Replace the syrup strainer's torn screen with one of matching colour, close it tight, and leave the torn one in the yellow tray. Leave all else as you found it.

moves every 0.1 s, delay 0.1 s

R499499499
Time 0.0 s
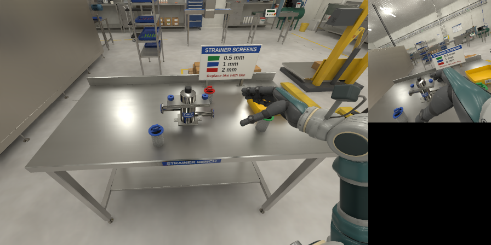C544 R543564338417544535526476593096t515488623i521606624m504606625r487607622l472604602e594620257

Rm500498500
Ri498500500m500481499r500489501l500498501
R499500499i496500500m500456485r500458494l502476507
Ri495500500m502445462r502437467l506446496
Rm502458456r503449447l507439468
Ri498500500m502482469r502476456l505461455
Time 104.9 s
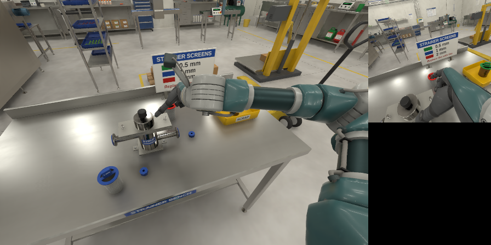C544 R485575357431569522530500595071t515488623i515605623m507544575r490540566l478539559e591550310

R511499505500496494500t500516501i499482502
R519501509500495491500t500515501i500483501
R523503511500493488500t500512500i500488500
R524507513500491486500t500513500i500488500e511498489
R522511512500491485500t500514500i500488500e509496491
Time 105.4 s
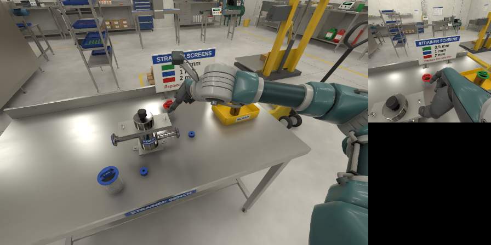C544 R493577361440579515521497598043t515506624i515584625m507544574r490540566l478539559e595549306

R519516510500491485500t500512500i500495500
R517520509499491485500t500503500i500495500
R514525508499491485500t500501500
R511529506500491485500t500498500i500499500
R507534503500490484500t501507499i501492499m500500499l501500499
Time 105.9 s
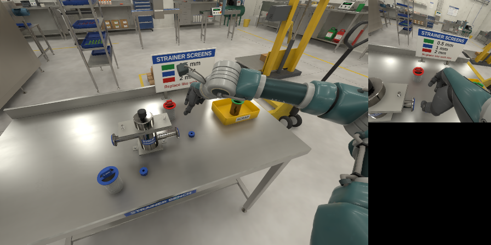C544 R504588367462592506503495600026t515518624i515574625m507544574r490540566l478539559e597549304

R505536503500490484500t500502500i500499500m499500500l501500500
R504537503500491485500t501507499i501493499m500500499
R504537502500491485500t500499500i500503500m500500501
R504535501500491486500
R503530501500493488500
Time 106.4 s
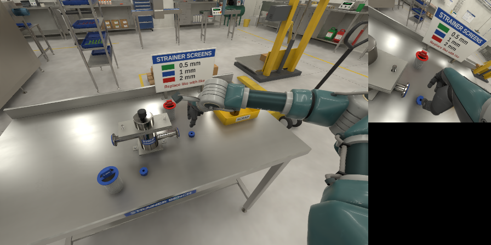C544 R508607368488599500485498599020t516522624i516570625m506544574r490540566l479539559e593552308

R502522501501495491500e493501506
R501514500501496494500
R500506499
hold
hold
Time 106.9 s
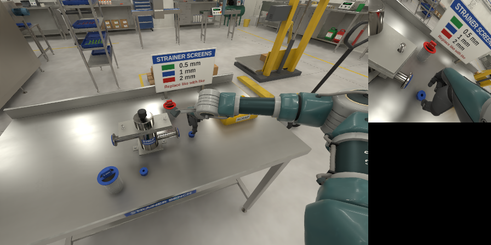C544 R509616369500600500477500597022t515521624i515573625m506544575r490540566l479539559e590553311

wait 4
R500505498500498500500
R500511498500496500500
R500517498500496499500
R500518499500496500500
R499516499
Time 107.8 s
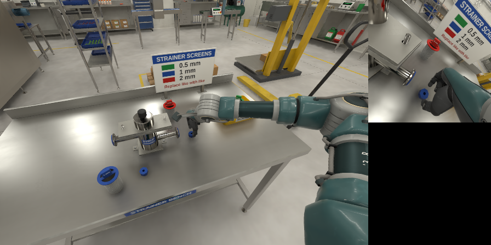C544 R509621369500600500473500596023t515521624i515573625m506544575r490540566l479539559e590554311

R500511498
R499505498
hold
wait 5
Rt500504500i500496500
hold
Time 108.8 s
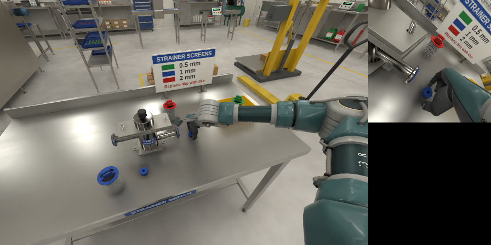C544 R509625369500600500471500596023t515521624i515573625m506544575r490540566l479539559e590557311

Rt500504500
Rt500503500i500497500
Rt499503500i499497500
Ri499497500
Rt500503500i500496500
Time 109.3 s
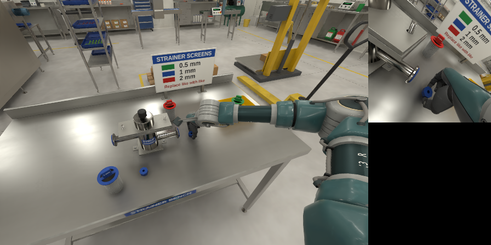C544 R509625369500600500471500596015t515526624i515568625m506544575r490540566l479539559e590557311

Rt501500500i500499500
Rt501504499i501496499m500500498
Rt501508498i502492498m500500497r500500497l500500498
Rt500511497i501490497m500500497l501500497
Rt500510498m500500497
R499494499i501490498m500500497r500500497l501501497
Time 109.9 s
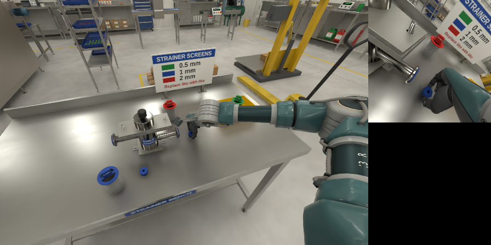C544 R509625369500600500471500596012t515527624i516566625m507544572r490540564l479539557e590557311

R499485499t501510498m500500497
R496473498m500500497r500500497l500500498
R492462497500501499500m500500497r500501497l500500498
R487454496
R481449495500502500500i501490497m500500497r500501497l500501498e490477505
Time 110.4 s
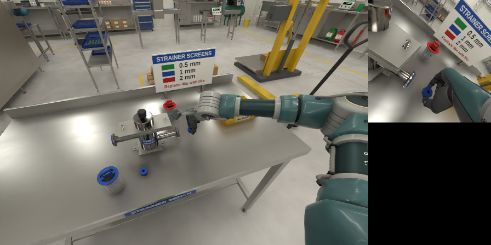C544 R508616369500600500472500596012t515528624i516566625m507544568r490540560l479540554e590553311

R479447494500502500500
R478445494500502500500m500500497r500501498l500501498
R474451493500502500500
R465462491500503500500
R461478489m500501499r500502499l500501500
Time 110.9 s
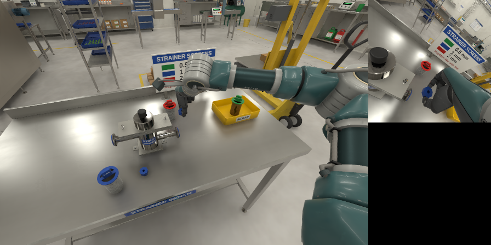C544 R497589366500600500475500597012t515528624i515565625m507544564r490541557l478541551e582541314

R464494490
R475508493500501500500
R488514496
R496512498
R499506498
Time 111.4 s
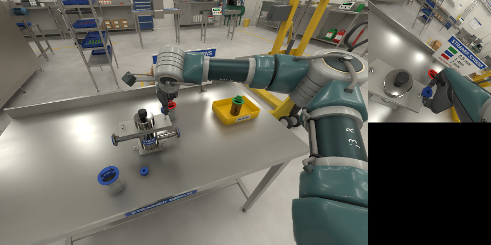C544 R483587363500600500478500598013t515528624i515565625m507545563r490543556l478542551e570538320

hold
hold
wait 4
R500500498
R500502498
R499503498
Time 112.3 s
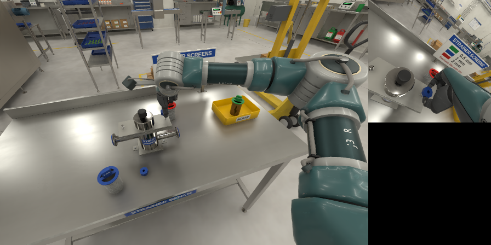C544 R483588363500600500478500597013t515528624i515565625m507545563r490543556l478542551e570539321

R499504498
R499505498
R500507499e500500500
R499507499
R499505498500501500500
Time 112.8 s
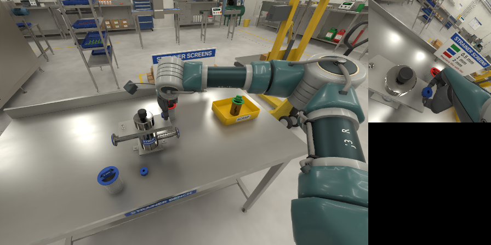C544 R483592363500600500478500598013t515528624i515565625m507545563r490543556l478542551e570540321

R499503498500508500500
R499501499501514500500
R499500499501511499500
hold
R500500499
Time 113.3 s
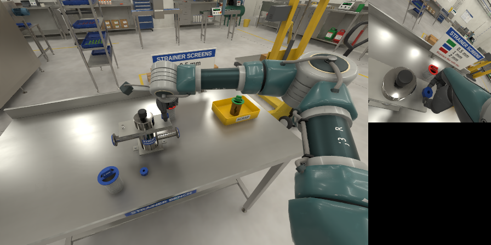C544 R483593363500600500491500600013t514527624i515565625m507545563r490543556l478542551e567539322

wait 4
Rt501505499i500495499
Rt499500500i500499500
Rt500499500i500501500
Rt500499500i500502500
Rt500498500i500502500
Rt500497500i500503500
R500498493t500493500i500506500m500499504r500499504l501498502
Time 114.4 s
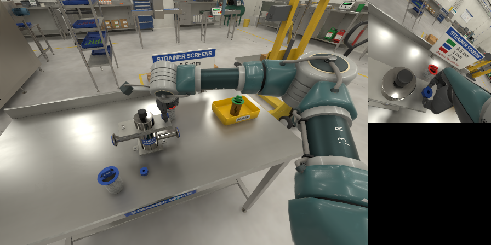C544 R483593363500600500491500600016t514525624i515568625m507545563r490543556l478542551e567539322

R501497487t501494500i500506500m500499506l500499503
R508496485t501496500m500500506r500498507l501498505
R515498485i500501500m499500506l500500504
R514499482m499500506r499501503l500500502
R505499479i500494500r500500502l500500502
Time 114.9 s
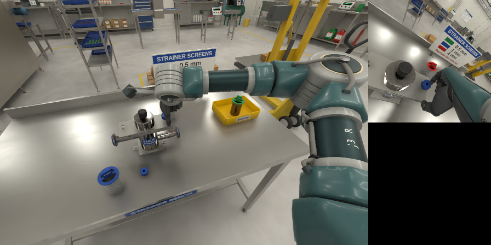C544 R487592357500600501492499600028t515519624i515579626m506544571r490541563l478540556e571539320

R492499482i501495500r500500502
R482500488499499500500
R477501498l500500501
R476501508i501501500r500499501
R484502516i500505500
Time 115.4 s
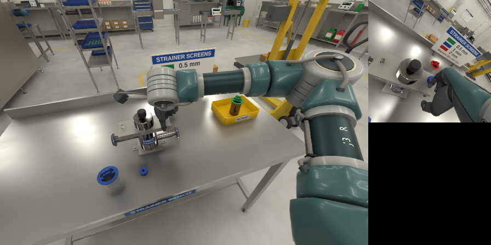C544 R481592352500600500491500600022t515518624i516568625m506544574r490541565l478540558e567538322

R494502520i500508501l501500501
R508501517i499508501
R517499510i499506500l501499501
R522499500i498505500
R522499490
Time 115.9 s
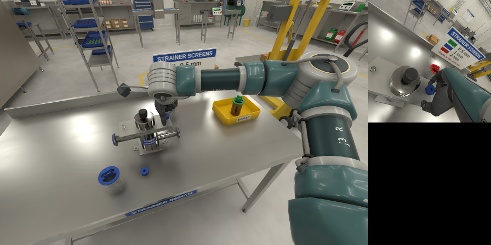C544 R483592359500600500490500600028t515519624i516579625m506544574r490540566l479539559e567539322

R514499482i499497500
R504499480i500495500e505495496
R491500483i500495500e494494501
R483500489i500495500
R477500498
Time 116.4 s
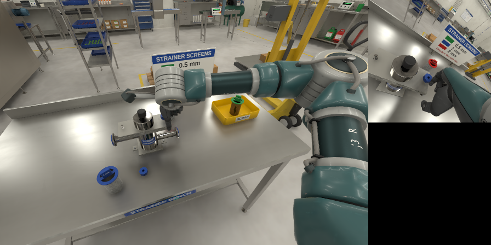C544 R486592352500600500491500600026t515518624i514576625m506544574r490540566l479539560e571538320

R475500508i501499500
R483501516i501504501
R495502520i500508501
R508501517i500507501
R517499509i499506500
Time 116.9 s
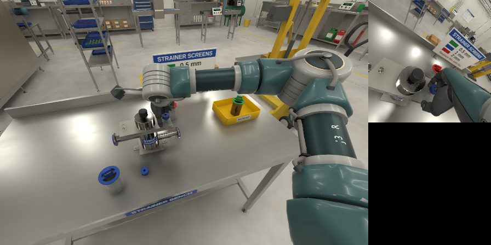C544 R479593357500600499491501600024t515519624i516572625m506544574r490540566l479539560e565538323

R522499500
R522499491i498501500
R515499483i499497500
R504500479i500494500
R492500483
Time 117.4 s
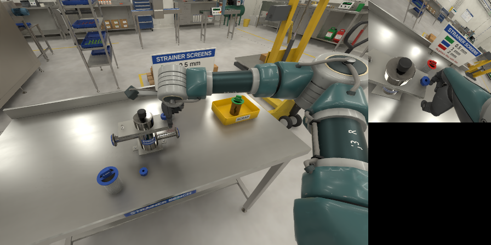C544 R488592355500600500491500600028t515519624i514579626m506544574r490540566l479539560e572539319

R483500489i500496499
R477500498
R475500507i501499500
R482501516i501505501
R494502520i500507502
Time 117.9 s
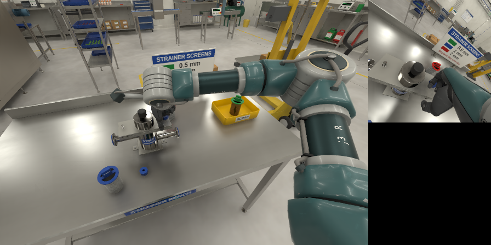C544 R479592354500600500491500600022t515518624i515568624m506544574r490540566l479539560e565538323

R508501517i500508501
R516499511
R513499508i499503500
R505500508
R499501507i499498500
